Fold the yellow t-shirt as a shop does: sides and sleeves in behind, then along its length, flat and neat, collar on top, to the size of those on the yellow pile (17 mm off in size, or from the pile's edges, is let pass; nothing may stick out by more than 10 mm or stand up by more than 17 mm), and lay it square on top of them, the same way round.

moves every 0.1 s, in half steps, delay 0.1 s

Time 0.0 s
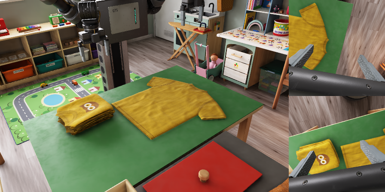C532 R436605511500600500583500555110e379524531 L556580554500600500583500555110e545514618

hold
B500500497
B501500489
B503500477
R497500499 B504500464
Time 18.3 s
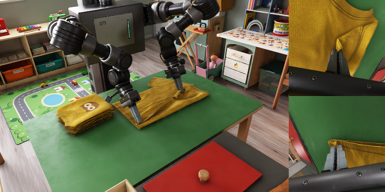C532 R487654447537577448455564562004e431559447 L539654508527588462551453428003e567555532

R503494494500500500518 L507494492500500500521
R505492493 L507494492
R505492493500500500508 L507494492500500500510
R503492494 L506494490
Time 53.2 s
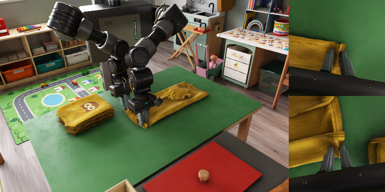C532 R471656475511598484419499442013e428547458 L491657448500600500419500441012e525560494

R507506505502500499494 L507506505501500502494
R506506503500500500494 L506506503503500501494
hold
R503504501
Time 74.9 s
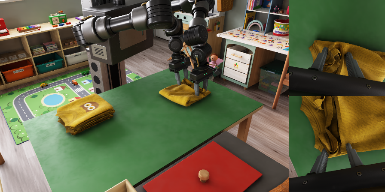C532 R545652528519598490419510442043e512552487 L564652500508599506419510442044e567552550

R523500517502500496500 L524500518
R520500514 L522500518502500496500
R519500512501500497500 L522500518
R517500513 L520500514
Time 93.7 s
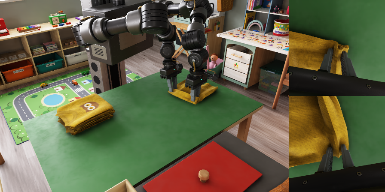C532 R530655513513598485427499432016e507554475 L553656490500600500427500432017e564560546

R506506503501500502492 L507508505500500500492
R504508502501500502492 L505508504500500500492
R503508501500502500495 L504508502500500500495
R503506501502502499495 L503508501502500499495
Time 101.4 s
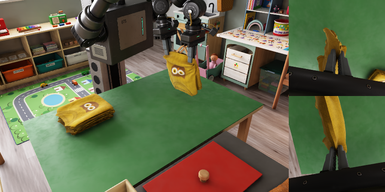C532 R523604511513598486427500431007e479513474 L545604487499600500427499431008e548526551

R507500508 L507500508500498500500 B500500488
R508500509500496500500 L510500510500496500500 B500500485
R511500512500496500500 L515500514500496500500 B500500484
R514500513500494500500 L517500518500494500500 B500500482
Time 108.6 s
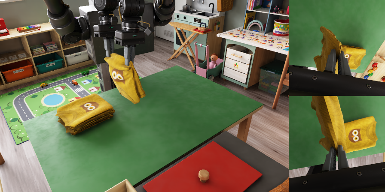C532 R458593486500597475425483436007e406504475 L479593461487599489425483436008e528521519

hold
hold
hold
hold
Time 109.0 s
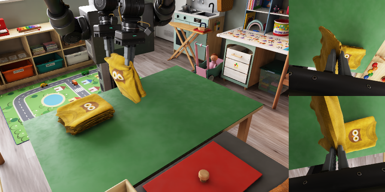C532 R458593486500597475425483436007e406504475 L479593461487599489425483436008e528521519

hold
hold
hold
hold
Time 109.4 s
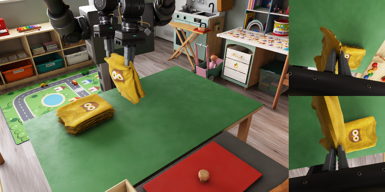C532 R458593486500597475425483436007e407504475 L479593461487599489425483436008e528521519

hold
hold
hold
hold
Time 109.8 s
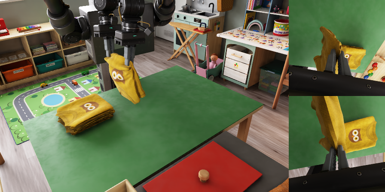C532 R458593486500597475425483436007e407504475 L479593461487599489425483436008e528521519

hold
R501498502 L503500501 B500500499
B500500498
R503500501 B500500497
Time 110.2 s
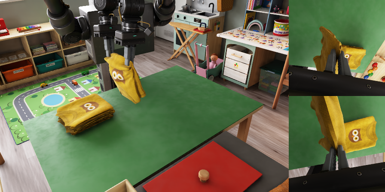C532 R458593486500597475425483436007e406504475 L479593461487599489425483436008e528521519

R503500501 L503498501 B500500495
R504500500500498500500 L505498501 B500500493
R504498500 L507500500500498500500 B500500491
R507500500500498500500 L508500502 B500500491
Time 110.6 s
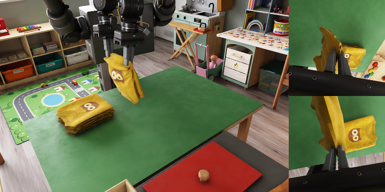C532 R457593486500597475425483437007e405504476 L478593461487599489424483437008e528521518

R510500501498498501500 L513500502500496500500 B500500489
R513500502498496501500 L516498504498496501500 B500500488
R514500501500496500500 L519500505498496501500 B500500486
R514500501500494500500 L519500505500496500500 B500500486
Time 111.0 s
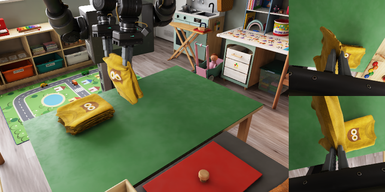C532 R456593486499597474424483438007e405504478 L477593460487598488424482437008e528521517

R516500500500494500500 L521500504500494500500 B500500484
R519498501500494500500 L524500505500494500500 B500500483
R522498501500494500500 L526500506500494500500 B500500482
R524500502500494500500 L529500506501494502500 B500500481
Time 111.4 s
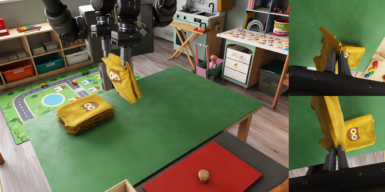C532 R455593486499597474424483438007e402504479 L476593460487598489423483438008e530521514

R524500502500494500500 L529498506501494502500 B500500480
R525500499500492500500 L531498505500492500500 B500500479
R525500499500492500500 L533500506500492500500 B500500478
R526500501500492500500 L534500508500492500500 B500500477
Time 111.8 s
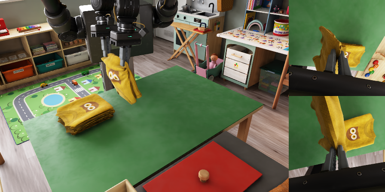C532 R454593486499597475423483439007e401505482 L475593460486598489423483439008e531521510

R529498502500492500500 L537500509500492500500 B500500476
R531498501500492500500 L539498508500490500500 B500500476
R531498501500490500500 L541498507500490500500 B500500475
R532500503500490500500e526496506 L541500507500490500500e535494512 B500500475
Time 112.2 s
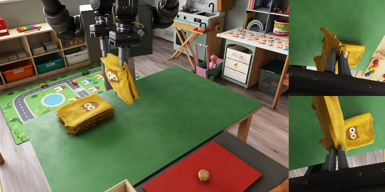C532 R453593486498597475422483440007e399505486 L474593460486598489423482439008e533521506

R533500502499490498500 L542500508500492500500 B500500474
R535500501499490498500 L542500508500490500500 B500500474
R535500501500490500500 L544498509500490500500 B500500474
R535500501500490500500 L543500507500490500500 B500500474
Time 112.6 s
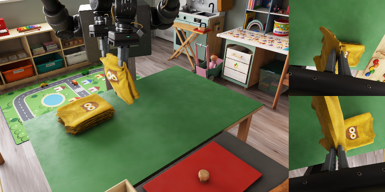C532 R453593486499597475422483440007e397505490 L473593460486598489422482440008e535520502

R535500501500490500500 L544500509500490500500 B500500474
R533500502500490500500 L544500509500490500500 B500500474
R535498501500490500500 L544498509500490500500 B500500474
R535498501500490500500 L543500507500490500500 B500500474
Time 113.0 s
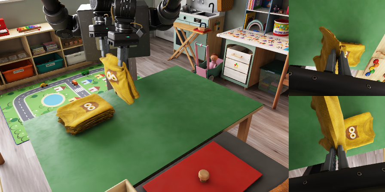C532 R453593486498597475422483440007e396505494 L473593460486598489422482440008e537520497

R535500501500490500500 L543500507500490500500 B500500474
R535500501500490500500 L543500507500490500500 B500500475
R535500501498490501500 L544498509500490500500 B500500476
R535500501497490499500 L544500509499490498500 B500500477
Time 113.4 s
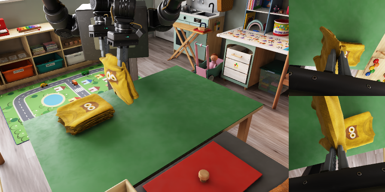C532 R453593486498597475422483440007e395506499 L472593460486598489422482440008e539520493

R533500502499490498500 L543500507500490500500 B500500477
R531498501500490500500 L541500507500490500500 B500500477
R530498499500490500500 L538500506502490499500 B500500478
R531500501500490500500 L538500506500490500500e531496514 B500500479
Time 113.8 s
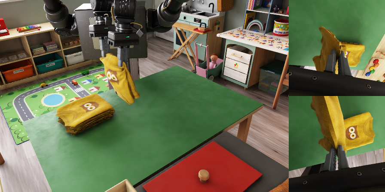C532 R453593486498597474422483440007e395506502 L473593460486598489422482440008e541521489

R531500501500492500500 L537500509500492500500 B500500481
R529500502500492500500 L537498509500492500500 B500500481
R528498500500492500500 L534498508500492500500 B500500482
R523500500500492500500e519496505 L531498505500492500500 B500500484
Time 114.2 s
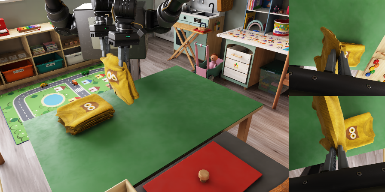C532 R453593486498597474422483440007e395507506 L473593460486598489422483440008e542521486

R523500500500492500500e520496507 L531500505500494500500 B500500485
R523500500500494500500 L531500505500494500500 B500500486
R522500501500494500500 L528500505500494500500 B500500487
R519500501500494500500 L523498503500494500500 B500500489
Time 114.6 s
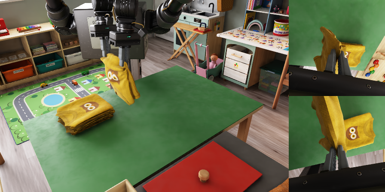C532 R454593486498597475422483439007e396507509 L474593460486598489423483439008e544521484

R516500500499494498500 L521500504500494500500 B500500490
R516498500499496498500 L519500505 B500500492
R514498501500496500500 L518500503500496500500 B500500493
R513500502 L515498503500496500500 B500500495
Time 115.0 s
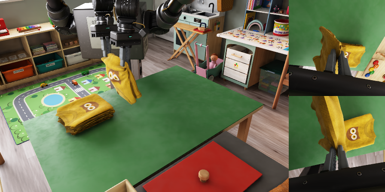C532 R455593486499597475423483438007e396507511 L475593460486598489423483439008e545522482

R510500501500498500500 L513500502 B500500496
R507500500500498500500 L511500503500498500500
R504498500 L508500502
R504500500498498501500 L505498501500498500500
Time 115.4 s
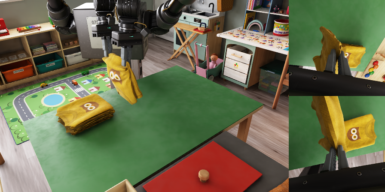C532 R456593486499597475424483438007e397507512 L477594460486598489424483438008e546522482

L504498500
R503500501 L503498501
hold
hold
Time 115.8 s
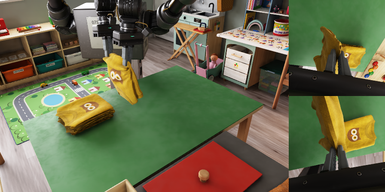C532 R456593486499597474424482437007e398507512 L477593460487599489424483437008e547522482

hold
hold
hold
hold
